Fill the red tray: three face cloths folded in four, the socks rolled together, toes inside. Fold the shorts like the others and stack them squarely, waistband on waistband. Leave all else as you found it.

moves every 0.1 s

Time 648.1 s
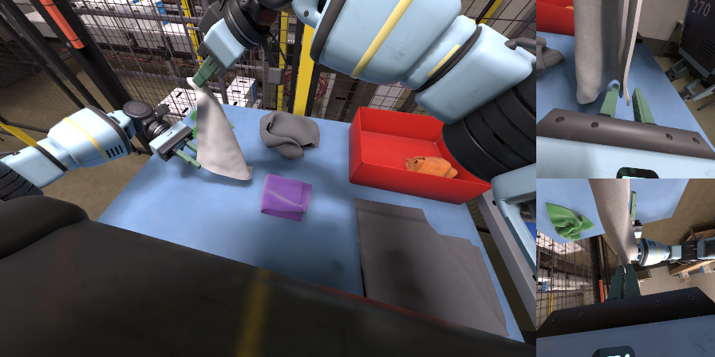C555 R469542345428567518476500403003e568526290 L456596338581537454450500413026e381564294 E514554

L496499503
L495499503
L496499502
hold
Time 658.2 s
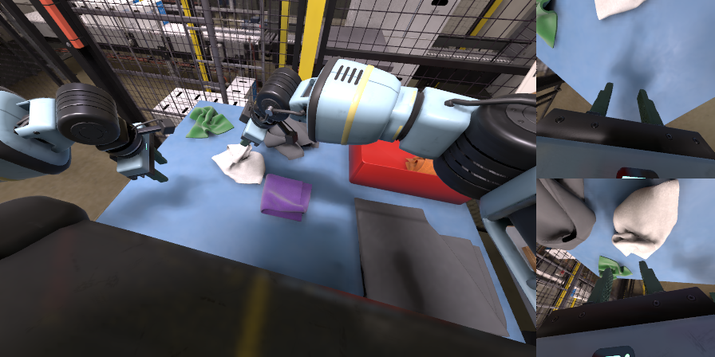C555 R489588357461583541471531410047e573534291 L431593329498597525524524406044e365546278 E514554

R522500484500485493500
R522500484500485493500
R521500484500485493500
R521501484500485493500
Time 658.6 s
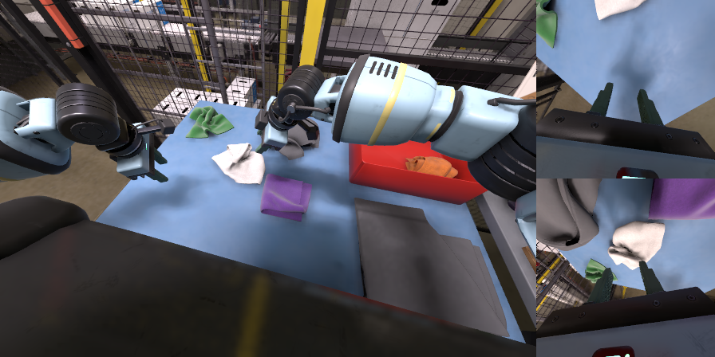C555 R498588350462586533496534406047e582533289 L431593329498597525524524406044e365546278 E514554

R521501484500485493503e518494494
R522500484500485493500
R522500484500485493500
R522500484500485493500
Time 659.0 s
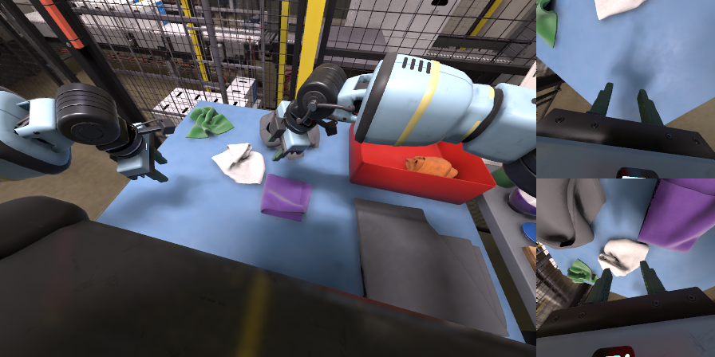C555 R508588343465590524521533408050e590531286 L431593329498597525524524406044e365546278 E514554

R521500484500485493500
R521500484500485493500
R521501484500485493500
R519505486501485495500
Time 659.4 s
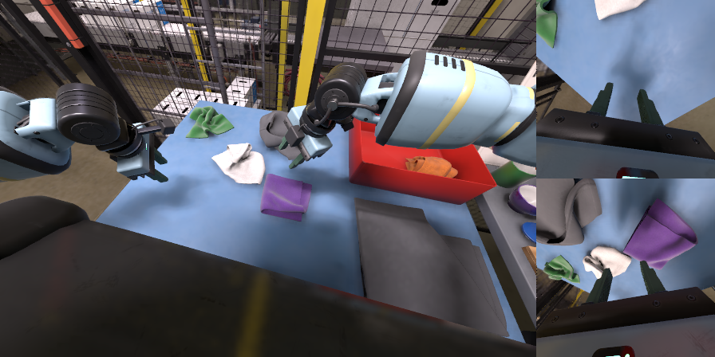C555 R517588336469594517545530416050e597530283 L431593329498597524524524406044e365546278 E514554

R517509488502485496503
R516511489502485496500
R516510489501484497500
R515510488501484497500
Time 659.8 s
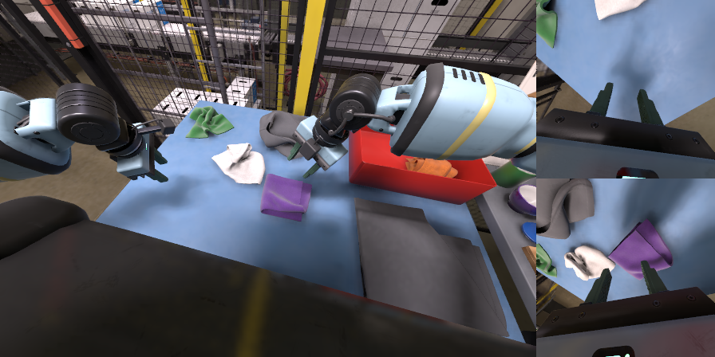C555 R525593331471595513566529430053e603532280 L431593329498597524524524406044e365546278 E514554

R515510489502485497500e510501494
R516511489502484497500
R516510489502484497503
R516511489502485496500
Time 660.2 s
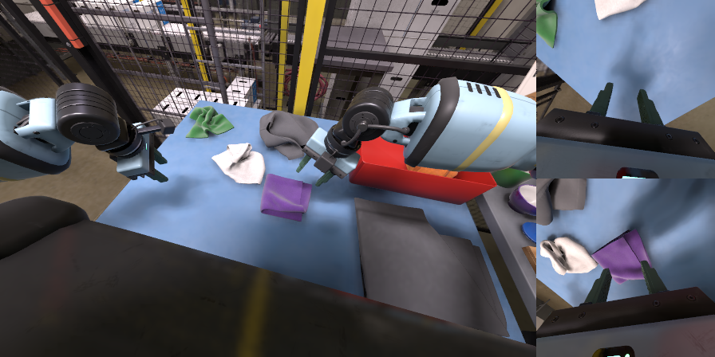C555 R532597326473596509582528449056e609533276 L431593329498597524524524406044e365546278 E514554

R515511489502485496500
R515510489502484497500
R514509490502485497500
R509506493501491498500
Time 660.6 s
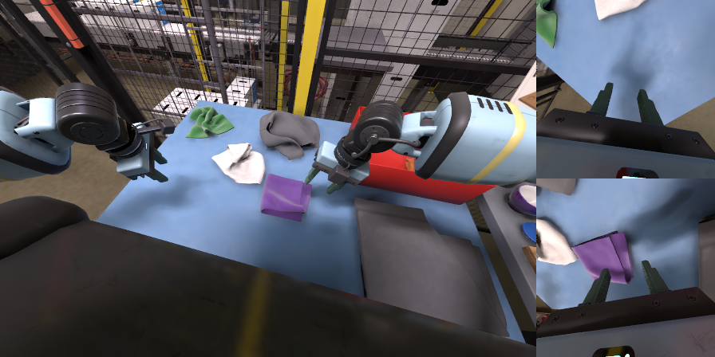C555 R538601321476597506592525471056e613535273 L431593329498597525524524406044e365546278 E514554

hold
hold
hold
R493507503500500499503
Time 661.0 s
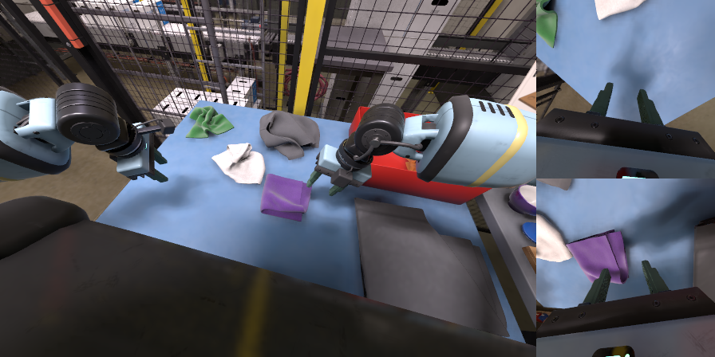C555 R539602320476597506593524473056e614536273 L431593329498597525524524406044e365546278 E514554

R486514505500499498504
R482518505500499497500
R483517505500499497500
R484517505500498497500
